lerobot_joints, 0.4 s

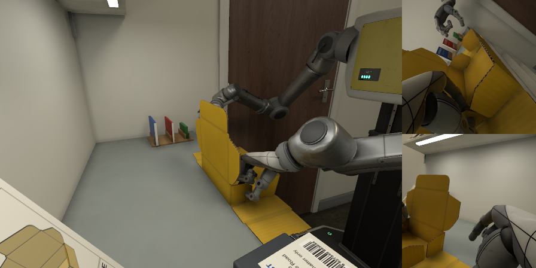R joints 6 37 3 112 80 -53 -6, 605 -294 92, 21 64 -74, 84 27 47, 43, tips 12 10 132, 17 90 133, 7 47 80, -11 43 71. L joints 63 50 -92 104 28 -19 18, 653 57 27, 43 -7 -90, -13 98 -14, 0, tips 19 -45 122, 20 -58 124, 7 -49 68, -11 -47 60. Torso joints 765. Base. Camera 892 441 343, -30 -90 -32, -95 32 -2
{"right_j1.pos": 6.2, "right_j2.pos": 37.3, "right_j3.pos": 3.5, "right_j4.pos": 111.8, "right_j5.pos": 80.2, "right_j6.pos": -52.8, "right_j7.pos": -6.1, "right_grip.pos": 41, "right_thumb_x.pos": 12.1, "right_thumb_y.pos": 9.8, "right_thumb_z.pos": 132.3, "right_index_x.pos": 16.6, "right_index_y.pos": 90.4, "right_index_z.pos": 132.7, "right_middle_x.pos": 7.1, "right_middle_y.pos": 47.1, "right_middle_z.pos": 79.7, "right_ring_x.pos": -10.9, "right_ring_y.pos": 43.4, "right_ring_z.pos": 70.7, "left_j1.pos": 63.4, "left_j2.pos": 49.7, "left_j3.pos": -91.9, "left_j4.pos": 104.0, "left_j5.pos": 27.5, "left_j6.pos": -18.6, "left_j7.pos": 17.8, "left_grip.pos": 0, "left_thumb_x.pos": 18.7, "left_thumb_y.pos": -44.7, "left_thumb_z.pos": 122.1, "left_index_x.pos": 19.9, "left_index_y.pos": -57.9, "left_index_z.pos": 123.5, "left_middle_x.pos": 7.2, "left_middle_y.pos": -48.6, "left_middle_z.pos": 67.6, "left_ring_x.pos": -10.8, "left_ring_y.pos": -46.7, "left_ring_z.pos": 60.5, "t1.pos": 764.9, "forward.pos": 0.0, "left.pos": 0.0, "turn_left.pos": 0.0}

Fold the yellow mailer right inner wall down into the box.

{"right_j1.pos": 0.1, "right_j2.pos": 27.5, "right_j3.pos": 7.0, "right_j4.pos": 109.1, "right_j5.pos": 74.0, "right_j6.pos": -42.7, "right_j7.pos": 2.1, "right_grip.pos": 35, "right_thumb_x.pos": 13.7, "right_thumb_y.pos": 14.9, "right_thumb_z.pos": 126.4, "right_index_x.pos": 16.7, "right_index_y.pos": 86.7, "right_index_z.pos": 127.8, "right_middle_x.pos": 7.1, "right_middle_y.pos": 47.1, "right_middle_z.pos": 80.0, "right_ring_x.pos": -10.9, "right_ring_y.pos": 43.4, "right_ring_z.pos": 71.9, "left_j1.pos": 63.2, "left_j2.pos": 49.6, "left_j3.pos": -91.9, "left_j4.pos": 103.7, "left_j5.pos": 27.5, "left_j6.pos": -18.5, "left_j7.pos": 17.7, "left_grip.pos": 0, "left_thumb_x.pos": 20.8, "left_thumb_y.pos": -63.0, "left_thumb_z.pos": 113.5, "left_index_x.pos": 22.9, "left_index_y.pos": -40.7, "left_index_z.pos": 112.6, "left_middle_x.pos": 7.2, "left_middle_y.pos": -48.9, "left_middle_z.pos": 67.7, "left_ring_x.pos": -10.8, "left_ring_y.pos": -46.0, "left_ring_z.pos": 60.8, "t1.pos": 764.8, "forward.pos": 0.0, "left.pos": 0.0, "turn_left.pos": 0.0}
